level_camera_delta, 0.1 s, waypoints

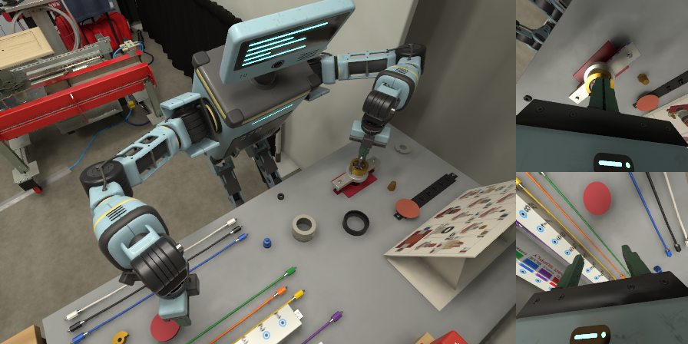R -185 703 215, 0 100 0, -15 0 99, 70. L 324 767 706, 0 100 0, 93 0 -36, 2. Base. Camera 884, -3 77 64, 100 4 0

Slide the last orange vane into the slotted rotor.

R499499500500499500500 L501500498500499500498 B500500500
